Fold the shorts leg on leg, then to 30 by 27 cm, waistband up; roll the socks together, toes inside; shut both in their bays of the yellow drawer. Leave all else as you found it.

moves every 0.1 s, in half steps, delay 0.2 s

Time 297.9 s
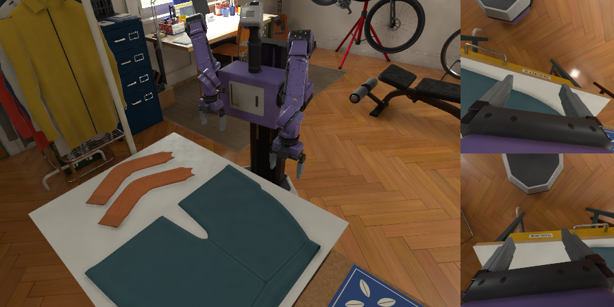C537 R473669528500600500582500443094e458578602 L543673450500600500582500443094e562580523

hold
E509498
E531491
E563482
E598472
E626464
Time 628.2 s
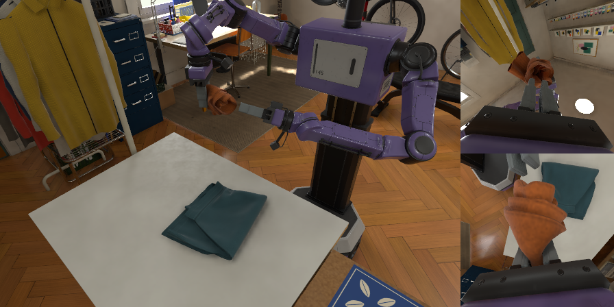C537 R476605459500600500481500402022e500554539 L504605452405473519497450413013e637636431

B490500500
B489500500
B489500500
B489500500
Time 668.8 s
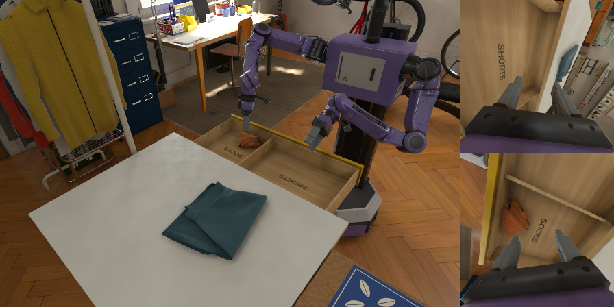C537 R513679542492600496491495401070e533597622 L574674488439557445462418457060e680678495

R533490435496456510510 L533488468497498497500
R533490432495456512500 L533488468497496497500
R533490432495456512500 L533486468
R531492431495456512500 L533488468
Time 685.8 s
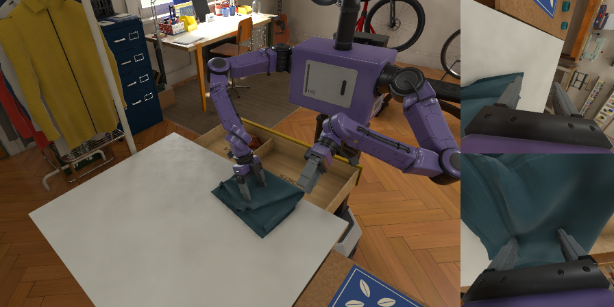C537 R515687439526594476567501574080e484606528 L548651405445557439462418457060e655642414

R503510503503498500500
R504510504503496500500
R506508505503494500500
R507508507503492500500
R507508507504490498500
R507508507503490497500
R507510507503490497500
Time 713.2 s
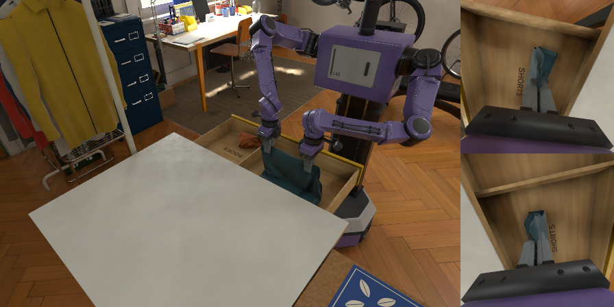C537 R533682495499600499566501575008e531576563 L569682463500600499433499425008e652641459

R531514534494500503500 L531516537497500503500
R531518534493500504500 L531520534496500504500
R530524533493500504500 L530526533495500506500
R528532532493500507500 L528532532493500507500
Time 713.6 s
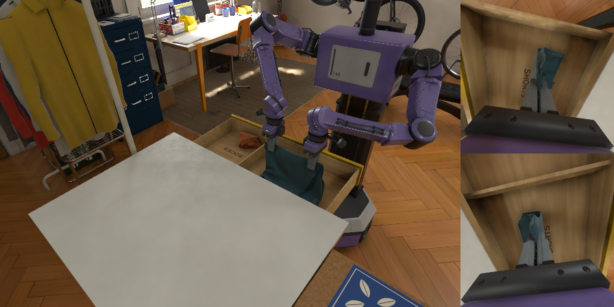C537 R537684500498600498566503575008e531573564 L573684467498600497433497425008e656643459

R527538530493500507500 L527536530493500507500
R527540530493500507500e523490475 L525540529492500506500
R527542530492500506500 L524542527492500506500
R525542529492500506500 L525542529492500506500e533534520
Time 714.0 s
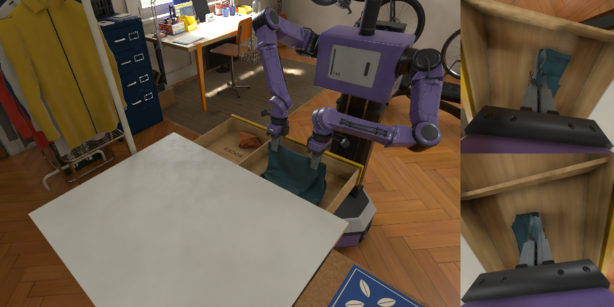C537 R542689505494600493566509574008e535570561 L578689473494600494434491426008e663648461

R524540527490500507500 L525540529493500507500
R524538527492500509500 L525538529492500509500
R525536529492500509500e560492447 L526538527492500509500
R527536530492500509500e538506459 L525538529489500509500
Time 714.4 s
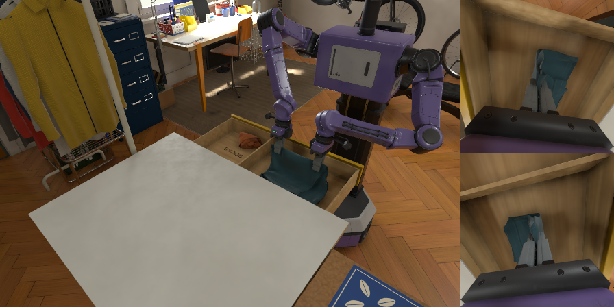C537 R546695509490599489566515574008e539569557 L581695477491599490434486426008e667652463

R525538532490500507500e503522479 L525538529489500509500
R525538529490500507500 L524538527489500509500
R524540527489500509500 L524540527489500509500
R522540523489500509500 L522540526489500509500
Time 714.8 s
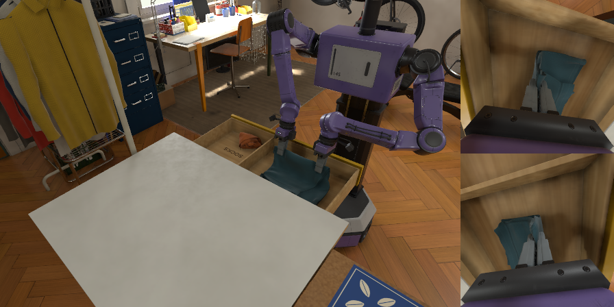C537 R550702514485598484565522573008e545570550 L586702482485598484435478427008e674657466

R521538522488500510500 L522540526490500510500
R521536519488500510500 L521538522490500510500
R518532516489500509500 L518534519492500509500
R515526514492500506500 L513528515492500506500
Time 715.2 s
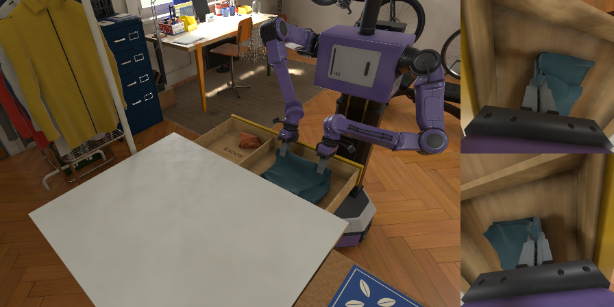C537 R553708518481596479564529572008e538579550 L589708486481596479437471428008e679660469

R509518508493500504500 L509518511
hold
L503504503499500501500
hold
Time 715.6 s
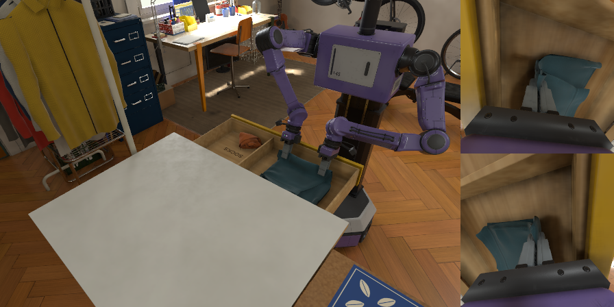C537 R556712520477594475563534570008e535585550 L591712488478594475438466430008e681661471

L500500500
hold
R500500500500500500519 L499500499500500500519
hold
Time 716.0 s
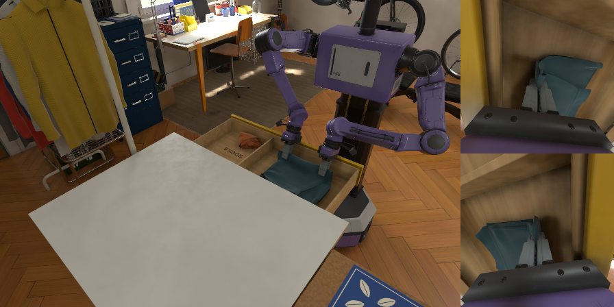C537 R556713520477594474562535570008e535585551 L591712488477594475438466430008e682661471

hold
hold
hold
R501498501 L501498501
R502494504 L501494501
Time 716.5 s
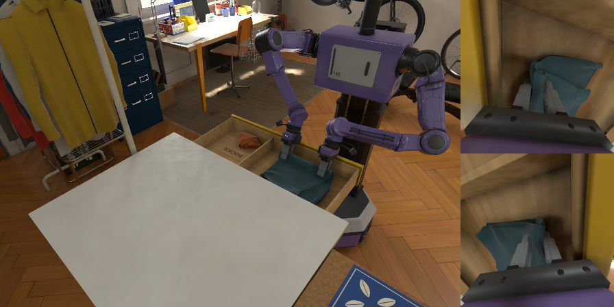C537 R556713520477594474563535570027e535585551 L591712488477594475438466430027e682661471

R503486506 L504486504
R504478507 L506478505
R507470507 L509470508
R510462510 L509462511
R512454514 L512454514
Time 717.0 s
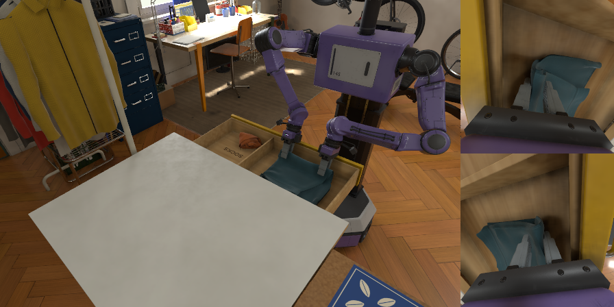C537 R556710521477594474563535570027e535583551 L592710489477594475438466430027e682660470

R513444515 L513444515
R515436519 L516436518
R516430521 L518430519
R519430521 L518428519
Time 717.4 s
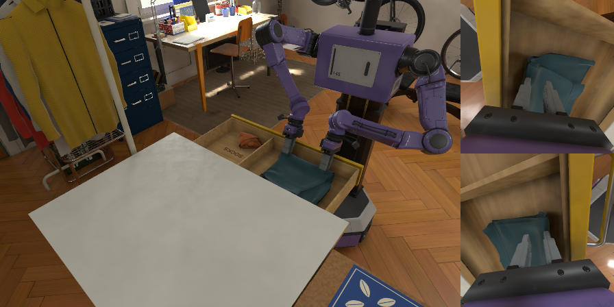C537 R558703523477594474562535570027e537575554 L594703491477594475438466430027e681658467

R518430519 L518430519
R515440516 L515438516
R512450514 L512450514
R509466511 L509466511
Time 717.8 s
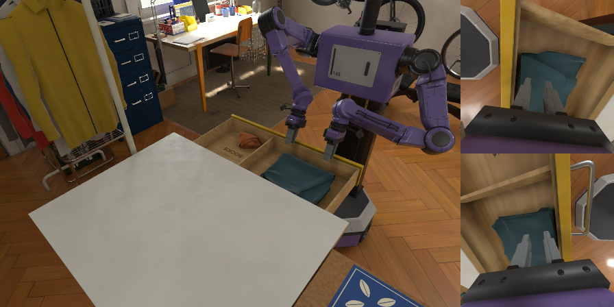C537 R561693526477594474562535570027e539567558 L596693493477594475438466430027e679655464

hold
hold
hold
hold
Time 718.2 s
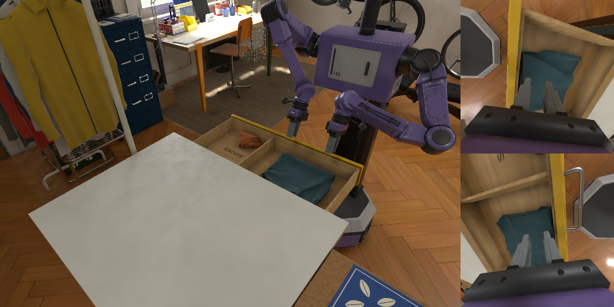C537 R562687528477594474563535570027e542560562 L598687495477594475438466430027e677652462

R494496500501500499518 L502500510
R490490499 L504500523
R482482502503500497500 L506500541e481510509
R473476505504500496500 L506502555
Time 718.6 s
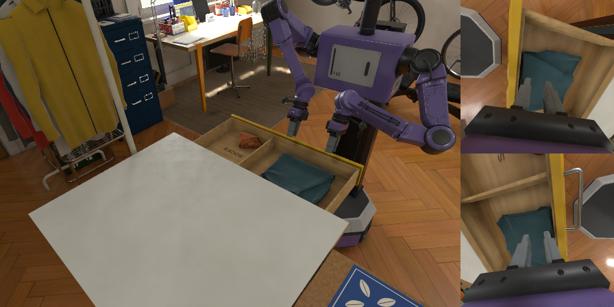C537 R562686528477594474562534570045e542559563 L598686496477594475438466430027e676652462

R465472508505500494500 L508504568
R458468510507500496520 L507506575
R454466512508500494500 L504510581501502501500
R447464513510500493500 L503514585503502503500
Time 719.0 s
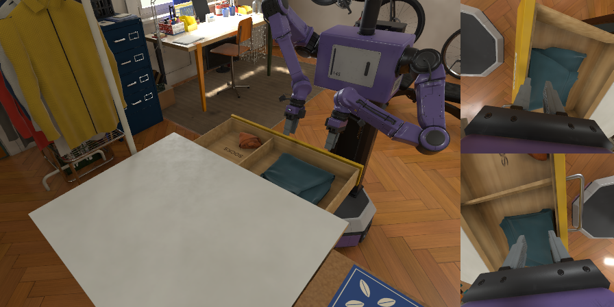C537 R559683529479595476563532571045e543556567 L599687503477594475438466430027e673654463

R441462516510500493500 L499518586506504503500
R437460518508500491520e527462550 L496522584507504504500
R434460518508500491500e490482573 L488528571507504504500
R434462518510500490500e455506595 L482534554507502504500
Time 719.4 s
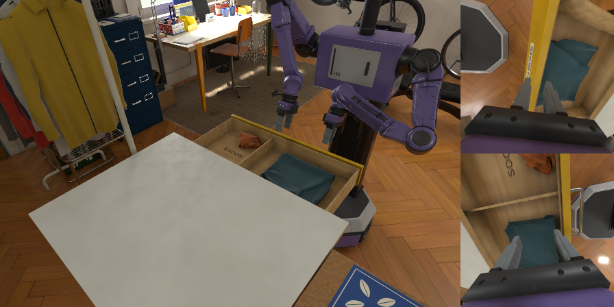C537 R551678531483597481564526572065e548548574 L599689516476594476437466430027e665656467

R434464521512500490500e437524606 L476546540507502504500
R433466522514500488509 L474554531509502505500
R434468524515498487500 L478560521509502505500
R437468524515498487500 L484562515509504505500
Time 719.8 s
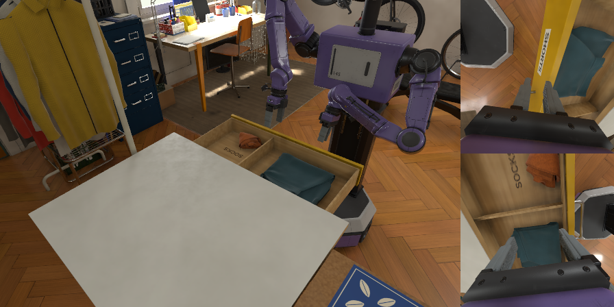C537 R540671534487598485566520573085e544547587 L597694526474594480437467430027e663661473

R439472522515500487500 L485562508
R440476521515500487500 L487560502506504505500
R448482517514500488500 L490550499
R459486514511500491500 L493540496
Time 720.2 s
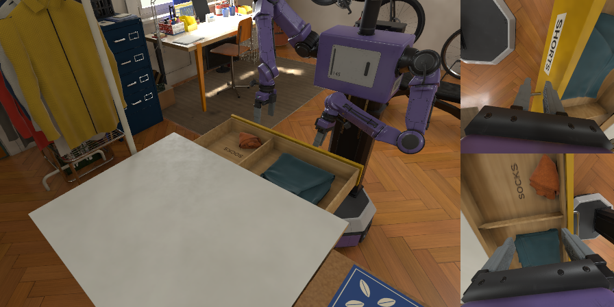C537 R529666538495600494566508574094e535554602 L593704529471595484437469429027e669667480

R475492509 L497526497503500503500
hold
R494498503 L500504500501500501500
hold
